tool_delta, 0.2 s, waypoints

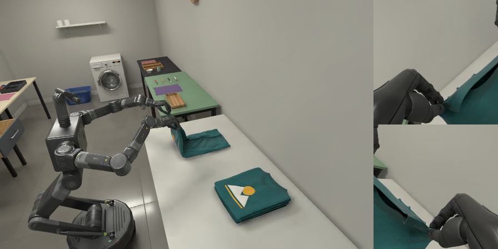R -128 755 1289, 44 85 29, 71 -52 47, 1, tips 13 36 125, 17 51 126, 5 52 126, -13 46 122, -28 50 110. L -194 752 1508, 53 85 1, -85 53 -2, 0, tips 15 -37 125, 21 -52 126, 5 -53 126, -13 -46 122, -27 -49 110. Base. Camera 1817, -4 50 87, 100 7 0

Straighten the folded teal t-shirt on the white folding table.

R494532493500500500499t504526490i502485494m500492496r500501500l500500500 L493469493500500500499t502476490i498513495m500508496r500500500l500500500 B500500500
